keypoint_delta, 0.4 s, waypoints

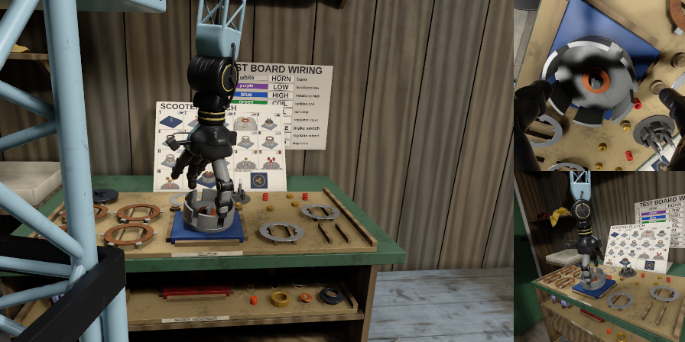R -103 309 838, -5 100 7, -55 -8 83, 132, tips 0 -70 175, 30 125 157, 0 85 174, -30 125 157. Camera 405, 1 28 96, 100 -4 0

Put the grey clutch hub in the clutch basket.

R520480564498494560502506424t500519502i500499501m500464505r500500500
